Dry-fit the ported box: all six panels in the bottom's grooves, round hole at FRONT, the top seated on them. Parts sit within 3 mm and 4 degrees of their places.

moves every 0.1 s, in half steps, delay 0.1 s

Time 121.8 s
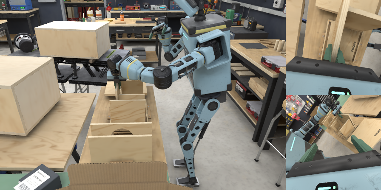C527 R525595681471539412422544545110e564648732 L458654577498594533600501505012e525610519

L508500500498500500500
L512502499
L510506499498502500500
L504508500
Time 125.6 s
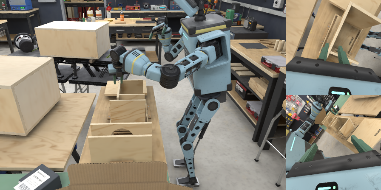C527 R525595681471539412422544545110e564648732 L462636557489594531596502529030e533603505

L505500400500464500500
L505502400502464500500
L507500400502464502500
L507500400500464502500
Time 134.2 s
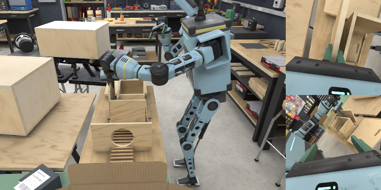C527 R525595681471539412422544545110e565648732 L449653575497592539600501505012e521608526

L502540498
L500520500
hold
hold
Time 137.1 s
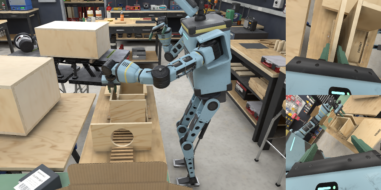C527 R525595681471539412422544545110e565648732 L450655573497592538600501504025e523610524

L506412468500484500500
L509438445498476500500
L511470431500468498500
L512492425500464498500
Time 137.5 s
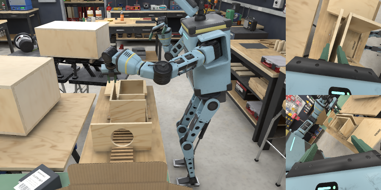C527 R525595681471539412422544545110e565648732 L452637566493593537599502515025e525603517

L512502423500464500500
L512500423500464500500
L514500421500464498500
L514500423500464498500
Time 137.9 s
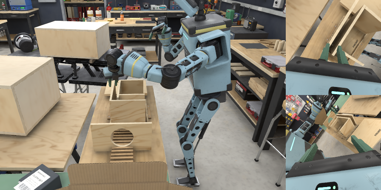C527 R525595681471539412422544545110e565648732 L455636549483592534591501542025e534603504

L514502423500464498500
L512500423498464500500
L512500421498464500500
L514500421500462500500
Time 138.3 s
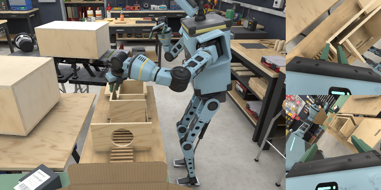C527 R525595681471539412422544545110e565648732 L458636532475593528576501565025e543602495

L514500421500464500500
L514500421500464498500
L514500421500464498500
L514500421498464500500
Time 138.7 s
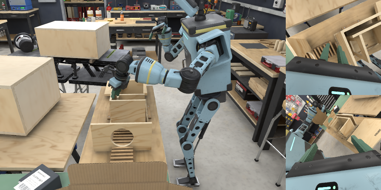C527 R525595681471539412422544545110e565648732 L462636515469593521555500584025e552601489

L516502421498464500500
L516502421500462500500
L514500419500462498500
L514500421498464498500
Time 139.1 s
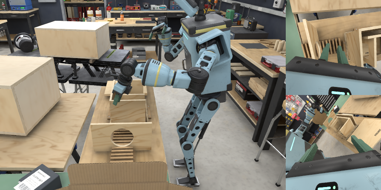C527 R525595681471539412422544545110e565648732 L465636498464593511529500596025e560599484

L516500423498464500500
L515516431500468500500
L511544445500476500500
L508566468500484500500
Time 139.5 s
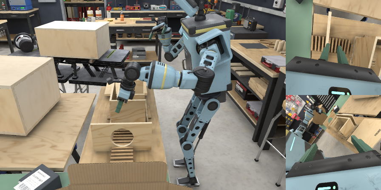C527 R525595681471539412422544545110e565648732 L469637481463593501503500600025e565597482

L503574486
L502572498
L500566502
L500558502
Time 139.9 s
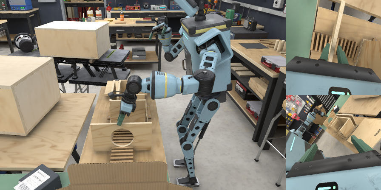C527 R525595681471539412422544545110e565648732 L470653476463593499496500600025e567601482

L500554502
L500540500
hold
L502502500
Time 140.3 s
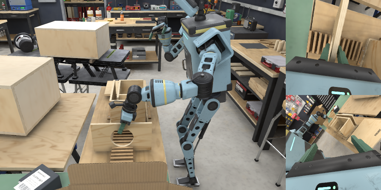C527 R525595681471539412422544545110e565648732 L470664477463593498496500600025e566604483

hold
hold
L500500500500500498475
hold
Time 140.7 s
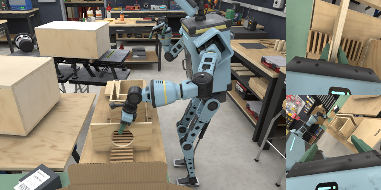C527 R525595681471539412422544545110e565648732 L470664477463593498496500600025e566604483

L498500500500500500500
hold
hold
hold
L500484500
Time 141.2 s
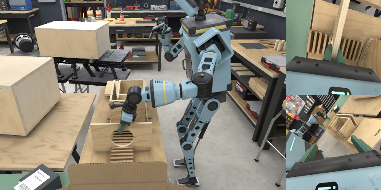C527 R525595681471539412422544545110e565648732 L470664476464593498496500600012e566604483

L500458500
L498426500498500502500
L498406500
L500392500
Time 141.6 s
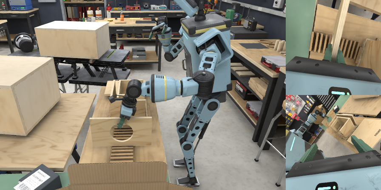C527 R525595681471539412422544545110e565648732 L470653477463593497496501600012e567602482

L500390500
L498390498500500500500
L498392500e482470503
L498402500
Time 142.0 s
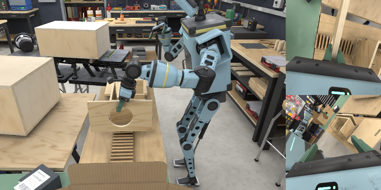C527 R525595681471539412422544545110e565648732 L470630476464593498496501600012e565596482

L498422500
L498450500
L500478500
hold
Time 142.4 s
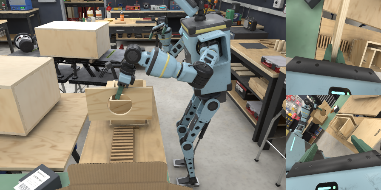C527 R525595681471539412422544545110e564648732 L470616477464593498496501600012e562591483

hold
hold
L509498526500512500500
L519496551500524500500
L528494569500530500500
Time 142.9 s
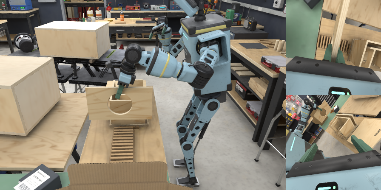C527 R525595681471539412422544545110e564648732 L471616478464593499499501600012e562591482

L532494578500534500500
L534494582500538500500
L532494582502538498500
L532494580502538498500
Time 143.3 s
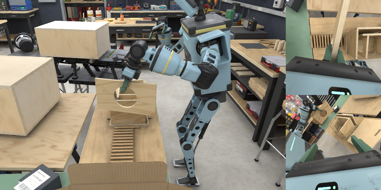C527 R525595681471539412422544545110e564648732 L477615495464593508525502597012e567591480

L532494582500538500500
L534492582500538500500
L534494582500538500500
L532494582502538500500
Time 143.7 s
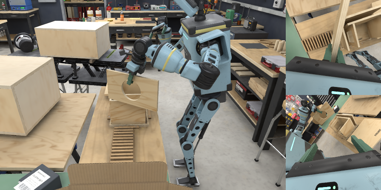C527 R525595681471539412422544545110e564648732 L483614513468593517551502586012e568591480

L534494580502538500500
L534494580500538500500
L534494580500538500500e476500509
L534492580500536500500e473500511
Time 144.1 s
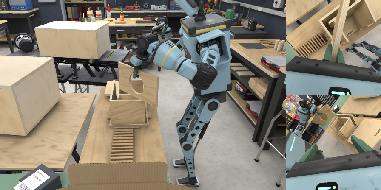C527 R525595681471539412422544545110e564648732 L491613531475593525574502568012e565593481

L532492580500536500500e467504516
L532494580502538500500
L534494578502538498500
L536494578500538498500
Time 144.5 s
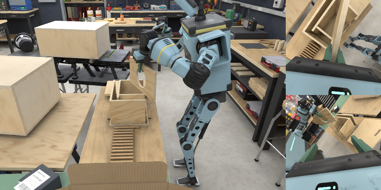C527 R525595681471539412422544545110e565648732 L497612549483593532590502544012e558593484

L534494580500538500500
L534500578500536500500
L530512573500534500500
L517548551502524500500
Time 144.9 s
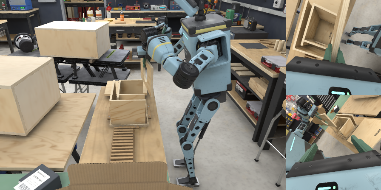C527 R525595681471539412422544545110e565648732 L505612567493594534599501517012e547596491

L503586526502512500500
L496604506
L494606498
L492606498
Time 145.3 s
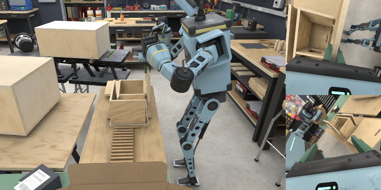C527 R525595681471539412422544545110e565648732 L506628574497593536600501505012e546604494

L490604499e518532497
L492592498
L494578496
L498558498
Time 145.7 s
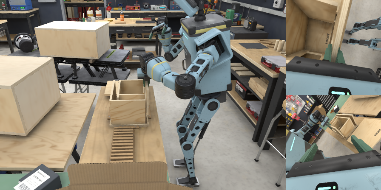C527 R525595681471539412422544545110e564648732 L504651574497593535600501505012e550611493

L500540498
L500520500
L500506500
hold
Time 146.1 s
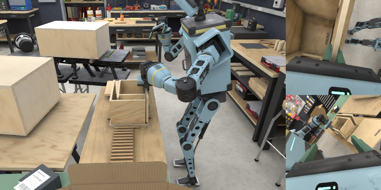C527 R525595681471539412422544545110e564648732 L504660574497594535600501505012e552615493

hold
L496500498498502500500
L490504499496502498500
L492506500
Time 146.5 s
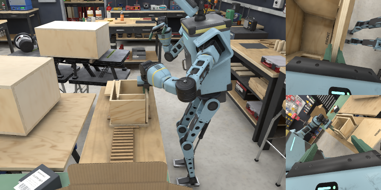C527 R525595681471539412422544545110e564648732 L503661573497594535600501504012e551615494

L498508500498500500500
L500506500
L500504502
L500504502
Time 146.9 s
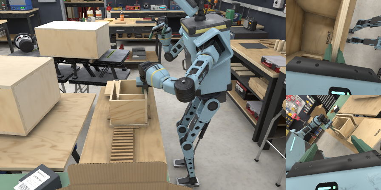C527 R525595681471539412422544545110e564648732 L502663573498594533600501504012e550616495

L500504500502500500500
L500506498
L500508496502502500500
L500506498502502500500
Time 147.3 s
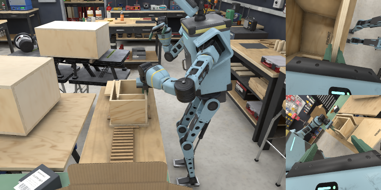C527 R525595681471539412422544545110e564648732 L502664574498594534600501504012e551617495

hold
L500500500500500500500
hold
hold
L500492500
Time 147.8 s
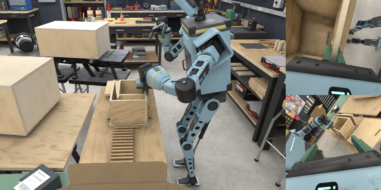C527 R525595681471539412422544545110e565648732 L502665573498594535600501504012e551617494

L500486500
L500482500
L500482500
hold
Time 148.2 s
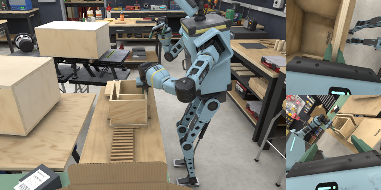C527 R525595681471539412422544545110e564648732 L502662573498594535600501504012e551616494

hold
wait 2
L500498502498500500500
L500500502
L500504502498500500500
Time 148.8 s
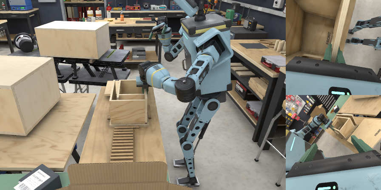C527 R525595681471539412422544545110e564648732 L502662573498594534600501504012e551616494

L500506500
L500504500
L500502502
L500504502
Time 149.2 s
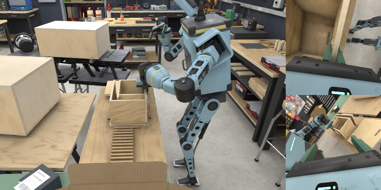C527 R525595681471539412422544545110e564648732 L502663574498594533600501504012e550616495

L502506500502500500500
L502506498
L500506496502500500500
L500504498
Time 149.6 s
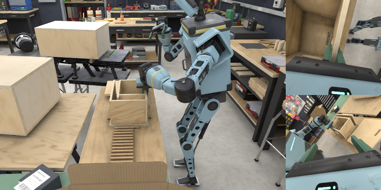C527 R525595681471539412422544545110e564648732 L502664574498594534600501504012e551617495

hold
hold
L500492500
L500486500
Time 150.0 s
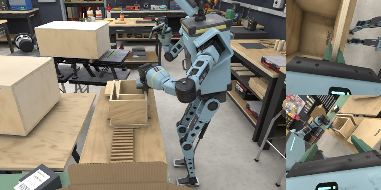C527 R525595681471539412422544545110e564648732 L502665573498594535600501504012e551617494

L500482500
L500484500
L500488500
hold
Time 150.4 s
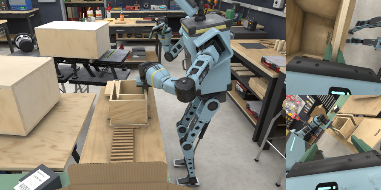C527 R525595681471539412422544545110e564648732 L502662573498594534600501504012e551616494

hold
hold
L500502500
L500504500498500500500
L500506500
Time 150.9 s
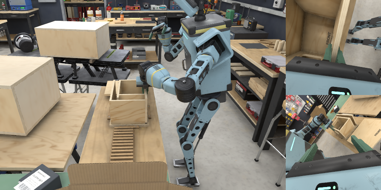C527 R525595681471539412422544545110e564648732 L502662573498594534600501504012e551616494

L500506502
L500506502
L500504500
L500506498502500500500
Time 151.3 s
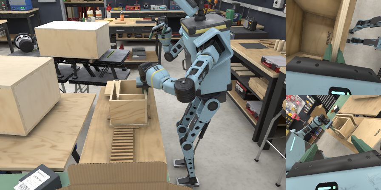C527 R525595681471539412422544545110e564648732 L502663574498594534600501504012e551617495

L500508496
L500506496502500500500
hold
hold
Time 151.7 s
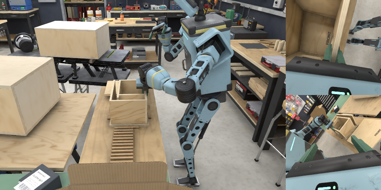C527 R525595681471539412422544545110e564648732 L502665573498594535600501504012e551617494

hold
L500494500
L500486500
L500480500
L500482500
hold
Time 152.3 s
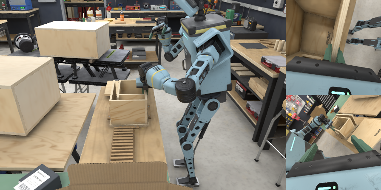C527 R525595681471539412422544545110e564648732 L502663573498594535600501504012e551616494

hold
hold
L500498502498500500500
L500498502496500500500
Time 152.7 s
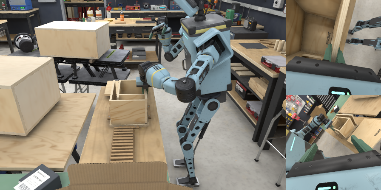C527 R525595681471539412422544545110e564648732 L502662573498594535600501504012e551616494

L500502502
L500506500
L500506502
L500502502
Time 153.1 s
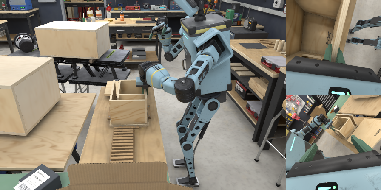C527 R525595681471539412422544545110e564648732 L502663574498594533600501504012e551616495

L500502502
L500504500502500500500
L502508498
L500508496502500500500
